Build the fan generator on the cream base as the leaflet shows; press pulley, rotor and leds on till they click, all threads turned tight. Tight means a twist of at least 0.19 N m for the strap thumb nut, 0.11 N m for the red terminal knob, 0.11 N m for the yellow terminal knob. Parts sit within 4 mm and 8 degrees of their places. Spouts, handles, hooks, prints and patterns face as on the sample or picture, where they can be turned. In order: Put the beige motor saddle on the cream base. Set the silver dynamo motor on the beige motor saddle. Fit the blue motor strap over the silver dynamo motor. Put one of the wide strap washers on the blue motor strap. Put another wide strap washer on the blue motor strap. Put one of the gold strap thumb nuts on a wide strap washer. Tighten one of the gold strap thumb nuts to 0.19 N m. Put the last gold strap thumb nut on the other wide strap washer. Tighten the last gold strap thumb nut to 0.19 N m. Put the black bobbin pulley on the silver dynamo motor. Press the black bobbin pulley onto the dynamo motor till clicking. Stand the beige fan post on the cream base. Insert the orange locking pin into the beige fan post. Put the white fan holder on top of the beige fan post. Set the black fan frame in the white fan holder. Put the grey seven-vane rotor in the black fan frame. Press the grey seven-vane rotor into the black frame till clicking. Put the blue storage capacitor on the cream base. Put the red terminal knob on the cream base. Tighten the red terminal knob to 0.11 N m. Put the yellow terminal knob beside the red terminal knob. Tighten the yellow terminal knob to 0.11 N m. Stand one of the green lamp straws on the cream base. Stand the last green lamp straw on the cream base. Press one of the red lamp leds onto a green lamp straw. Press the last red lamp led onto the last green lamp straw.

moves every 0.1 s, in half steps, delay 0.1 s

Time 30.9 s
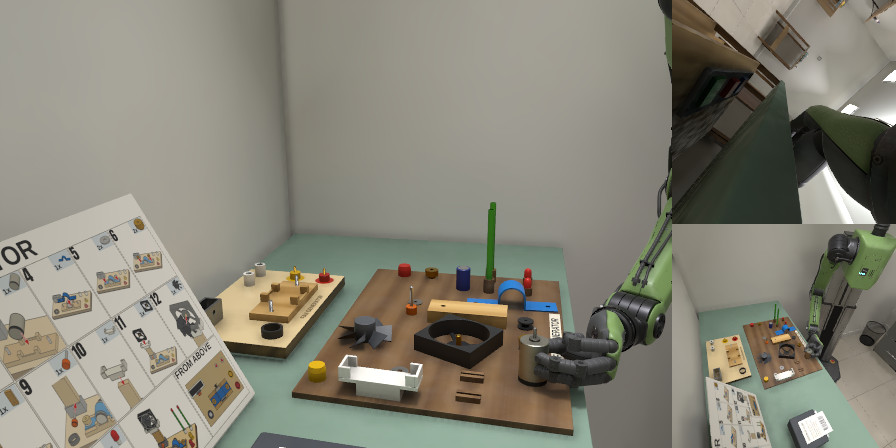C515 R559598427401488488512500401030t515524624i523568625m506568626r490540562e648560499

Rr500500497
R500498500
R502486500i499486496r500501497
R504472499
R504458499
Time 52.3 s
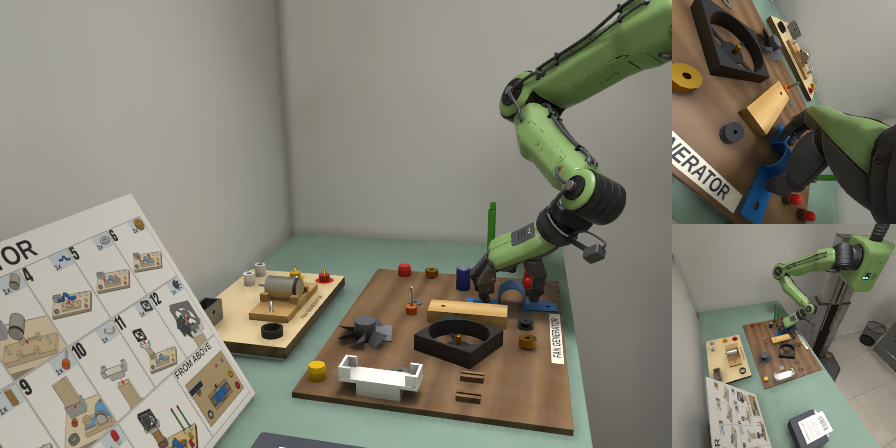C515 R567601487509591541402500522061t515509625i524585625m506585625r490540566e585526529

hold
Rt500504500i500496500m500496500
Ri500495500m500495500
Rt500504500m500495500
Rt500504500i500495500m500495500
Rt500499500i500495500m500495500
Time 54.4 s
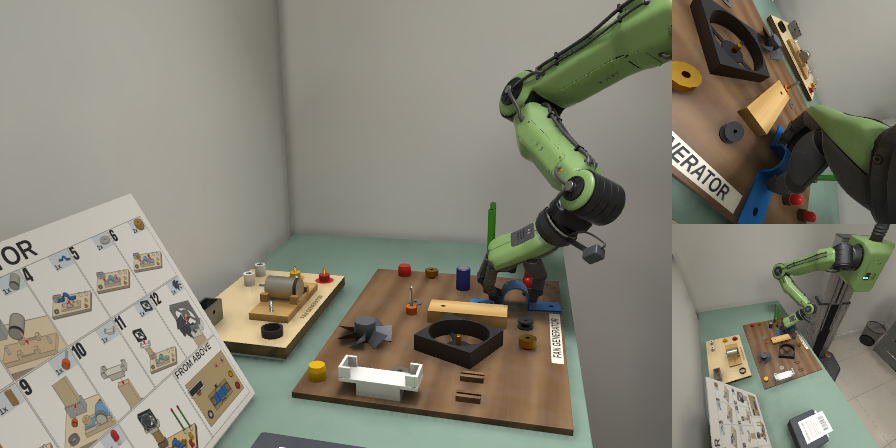C515 R567601487509591541402499522038t515511624i524565625m507565625r490540563e585526529

Rr500500497
Rm499494498
Rr500500497
R502498498
R502480498504494501500
R500462498506488503500t501513499r500501498
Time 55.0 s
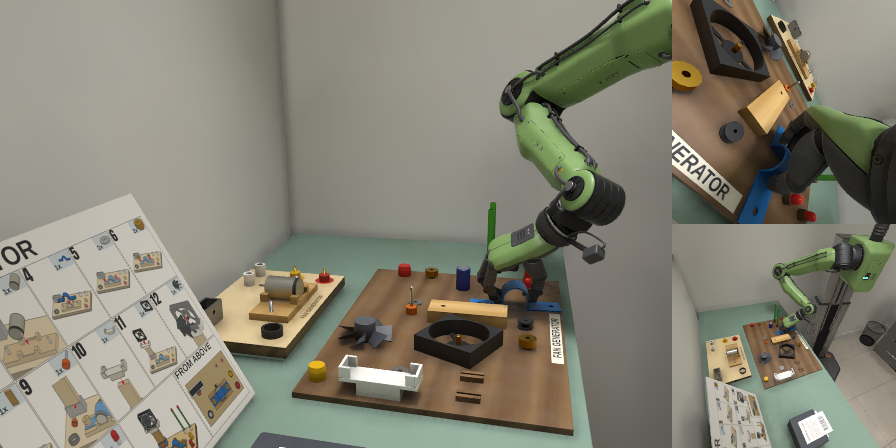C515 R567600487509591542402500522039t515511624i523565625m506565625r490540559e585526529

R500454498510484501500
R500458498514484500500
R502464498514486498500t500513499r500501499
R502470498512490500500
R500482498
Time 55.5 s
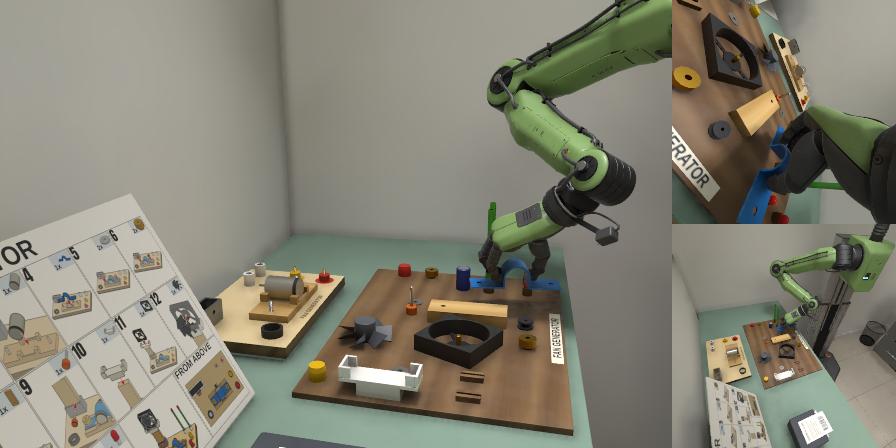C515 R567590487503586551400498509039t515511624i523565625m506565625r490542557e578521528

R500494500502498500500
R500500500
hold
hold
R502492500e502496500
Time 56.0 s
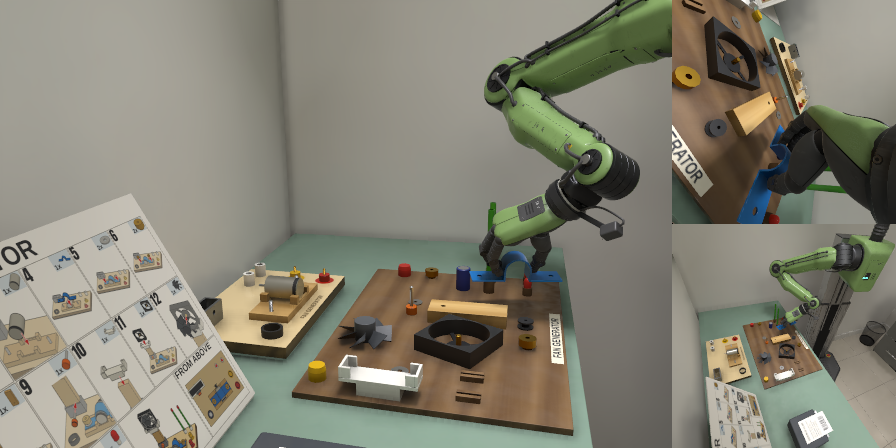C515 R567588487502585553400498507039t515511624i523565625m506565625r490542556e578520528

R500480500e502482500
R500466500e502466500
R500454500e498456500
R500444500e496450499
R500440500e494448497
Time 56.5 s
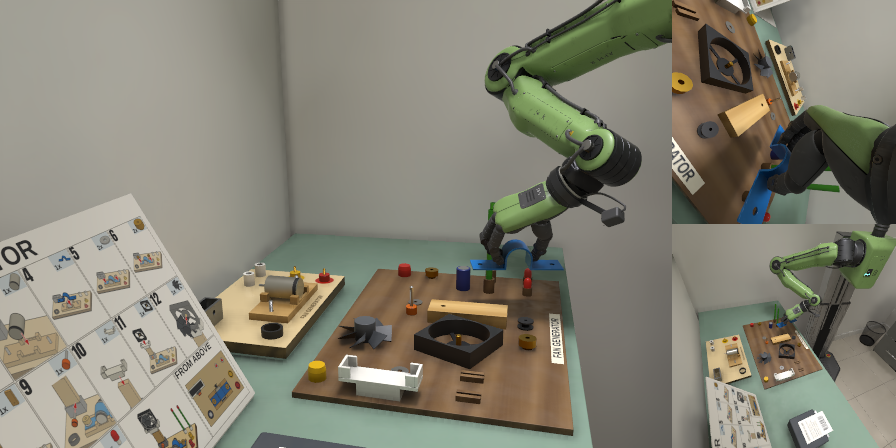C515 R567580487502585553400498507039t515511624i523565625m506565625r490542556e578511528

R500444500e496452499
R498452500500500498500e500454500
R498454500e500454500
R500452502e500454500
R500450502e498452500
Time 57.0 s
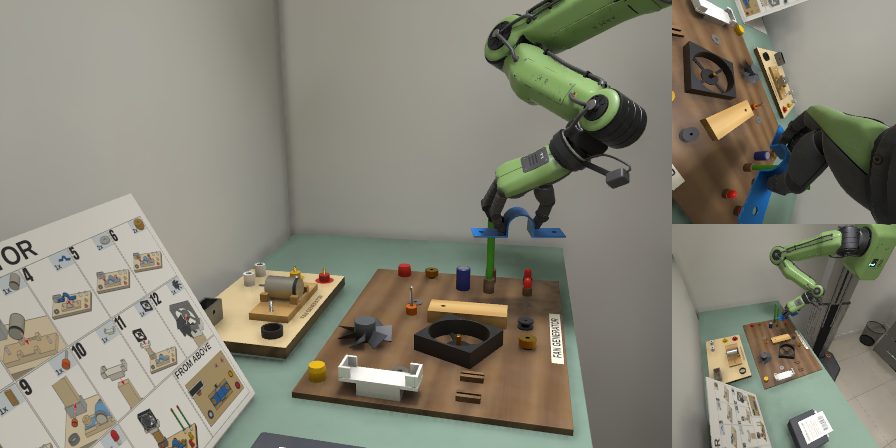C515 R567566487502585553400497507039t515511624i523565625m506565625r490542556e578499528

R500452500e500452500
R498454500e500454500
R498460500e504456501
R500470500e504466501
R500484500e504482501
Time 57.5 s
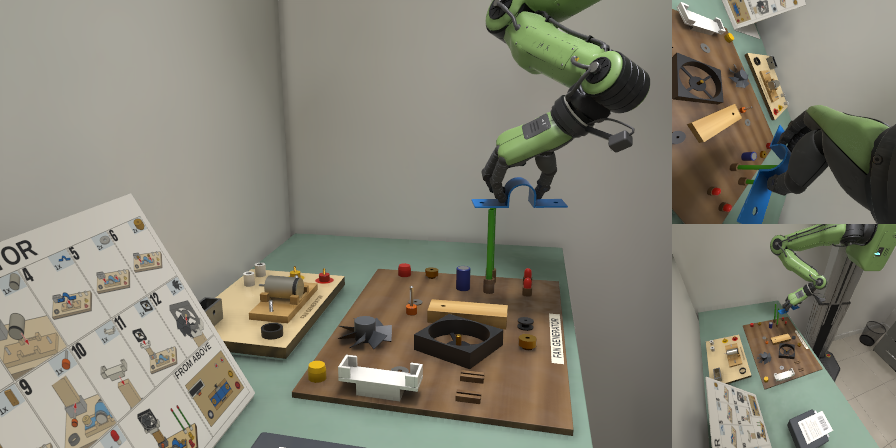C515 R567556487502585553400498507039t515511624i523565625m506565625r490542556e578487528

R500496500
hold
hold
hold
R481520493498492498500
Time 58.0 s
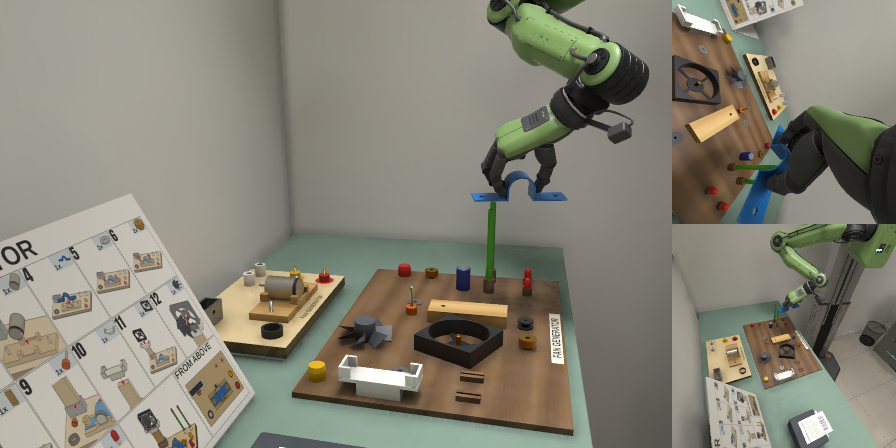C515 R566555487502585553400498507039t515511624i523565625m506565625r490542556e578487528

R460542486497484495500
R438558479495476495500t499514499i500494499m500493497r500501499
R424566477493472493500t500516499i500493499m500492497
R414566480493470493500t500518498i499492498m500491496
R411562484493468495500t501519498
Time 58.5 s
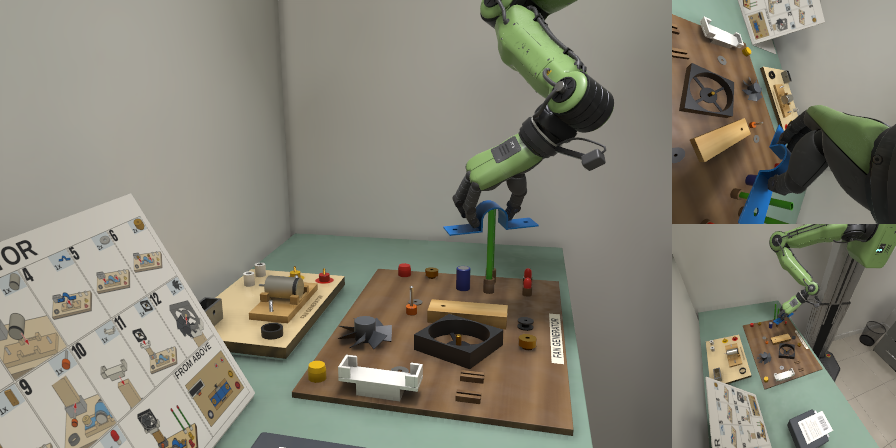C515 R550569483496587549401503487039t515511624i524565626m506565625r490543555e574486525

R407554485493466495500
R403548488493464495500
R396540491493462495500
R394530495492462497500
R393518499494462497500
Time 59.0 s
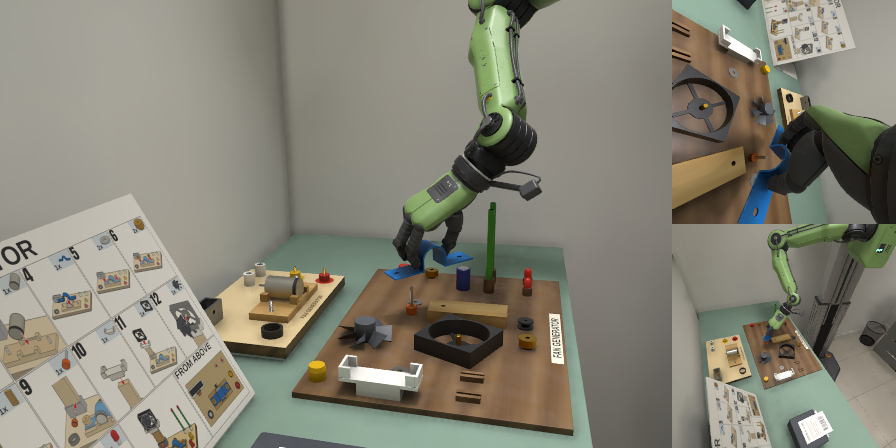C515 R525582480486590541410506456038t515511624i524564625m506565625r490543555e567482521

R393508501494460497500
R395498503494460499500
R398488506496462499500
R404478509496462501500
R408468511496460501500
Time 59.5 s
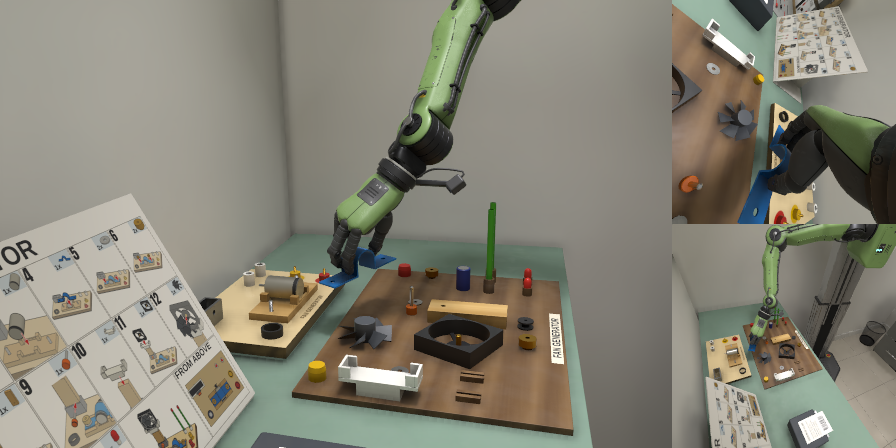C515 R498580482475591531431505428038t515511624i524564625m506565625r490543555e560477515

R413458514495460503500
R421450515495462503500
R429442518497462506500
R439436518497464506500
R453440516497470504500
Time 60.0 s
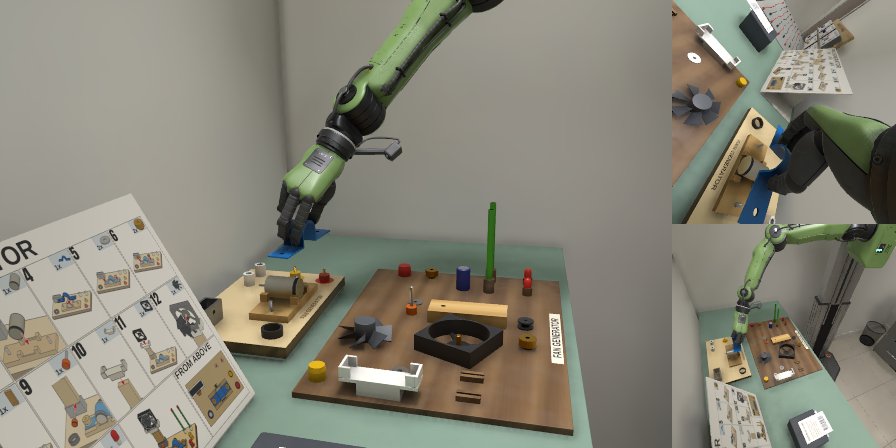C515 R476565486462591517462501408038t515511624i524564625m506565625r490543555e556473511

R468452512497478504500
R485472506500488502500
Rt502513499i499495499m500494498
R500500500500500500500
R500500500
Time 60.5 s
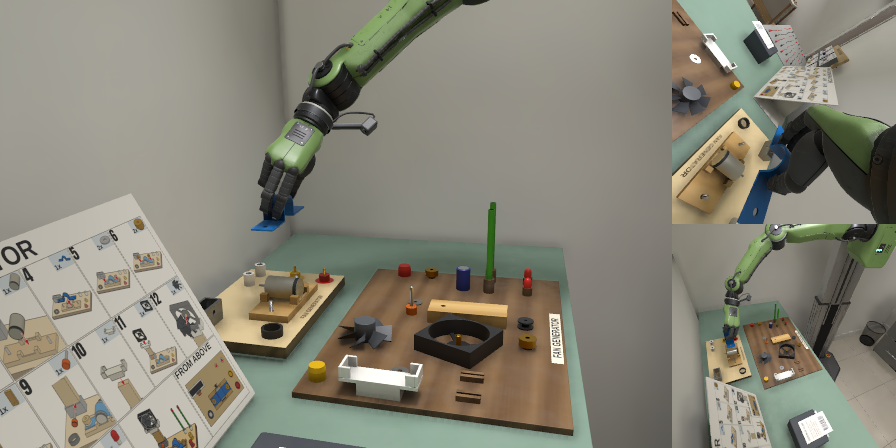C515 R473560487460591513469500405039t516511624i523565626m507565625r490543555e554472509

hold
hold
R502508498e500508500
R502524498e500524500
R500540500e500540500
R498552500e502550502
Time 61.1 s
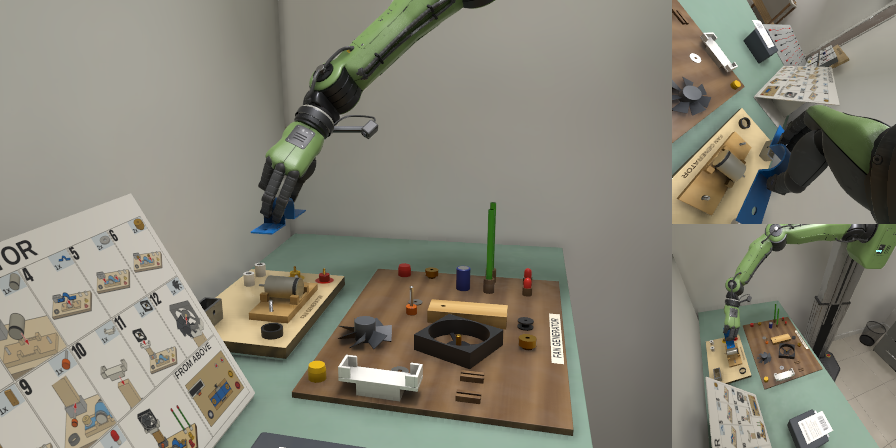C515 R473564487460591513469500405039t516511624i523565626m507565625r490543555e554476509

R498558500e504554503
R498554500e504552503
R498550500t499513499i500494498e502548502
R498548500e500548500
R498548500e500546500
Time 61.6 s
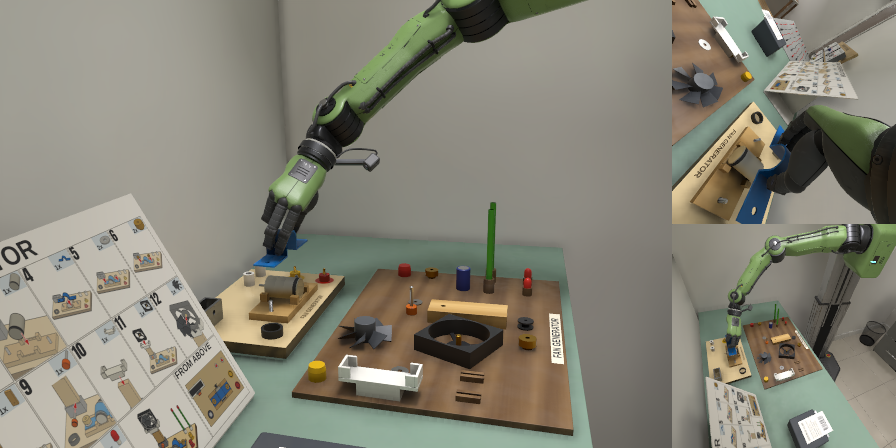C515 R473577488459590513468499405039t515511624i524565625m507565625r490543555e555490510

R496544499e498544498
R496534499e495536495
hold
hold
hold
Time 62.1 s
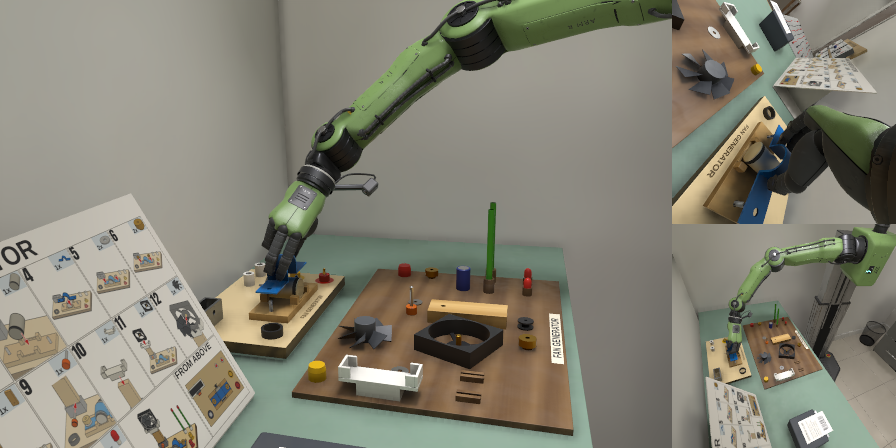C515 R472585487460591513469500405039t515511624i524564625m507565625r490543555e554497509

Rt501514499
hold
hold
R500494498e500494500
R502478498e500480500
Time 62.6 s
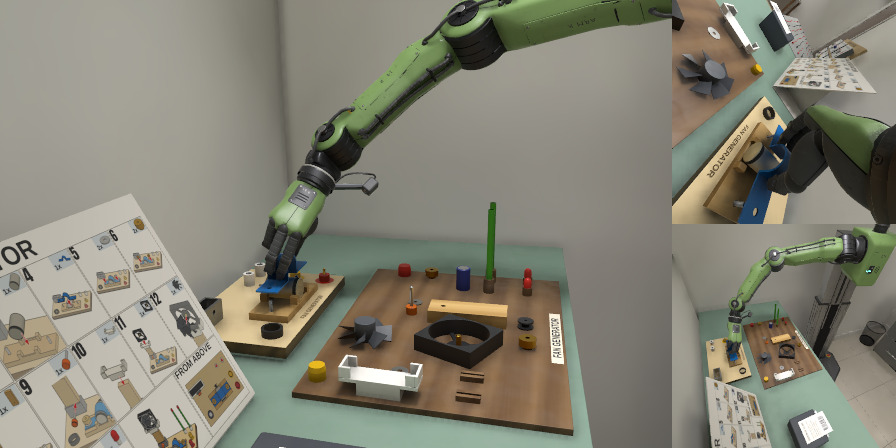C515 R473585487460591513469500405039t515511624i524565625m507565625r490543555e554496509

R502464500e500466500
R502462500e500464500
R502474500e500474500
hold
hold
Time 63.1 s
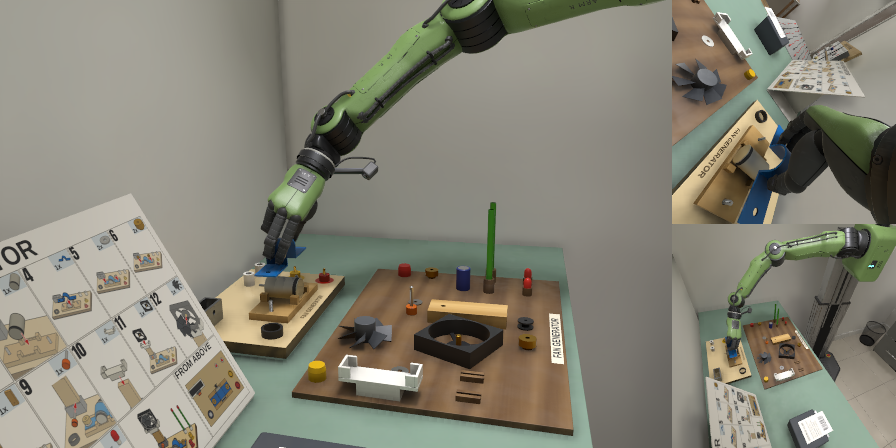C515 R473578487460591513469500405039t515511624i524565625m507565625r490543555e554489509

Rt502514499m499493498
hold
hold
B500500503
B500500513
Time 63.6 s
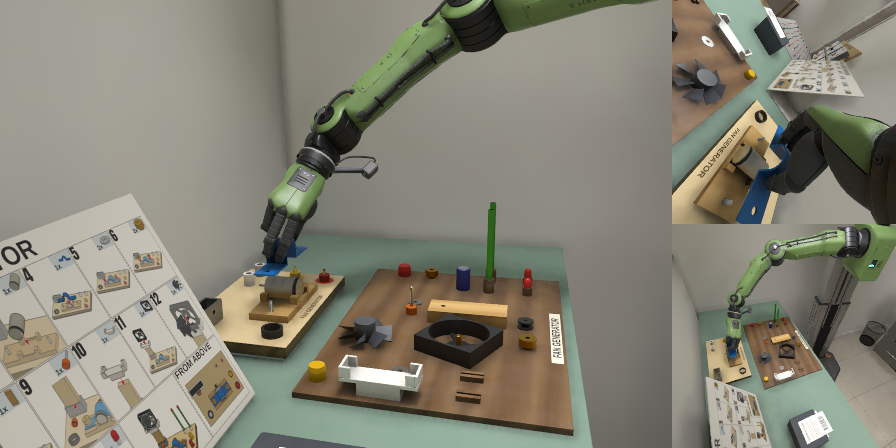C515 R473578487460591513469500405039t516511624i524565625m506565625r490543555e554489509

B500500525
R501498496 B500500528
B500500517
R502500500
hold
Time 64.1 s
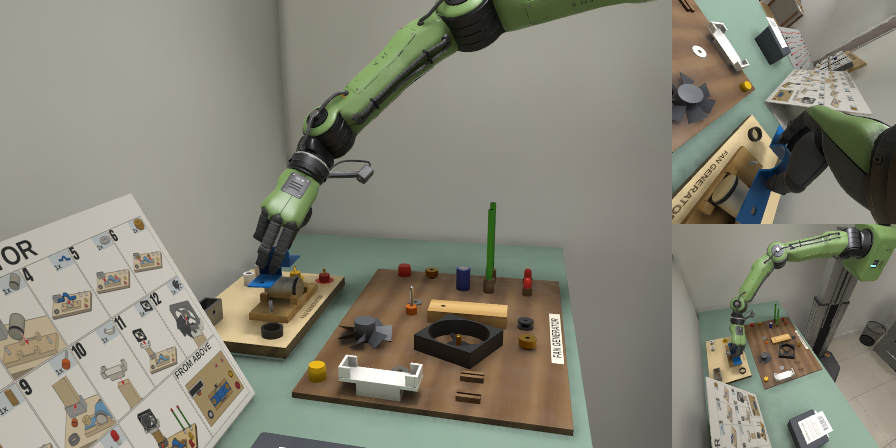C515 R471578474459591511475500403039t516511625i524565625m506565625r490543555e551489501

hold
R500498500
hold
hold
hold
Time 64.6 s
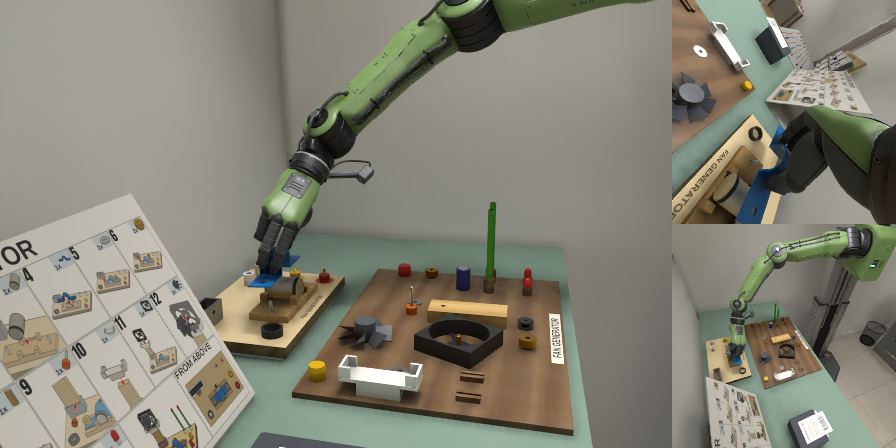C515 R471578475459591510475500403039t516511625i524565625m506565625r490543555e551489502

Rt499514499
hold
hold
R505516523500504502500
R509530548499510504500
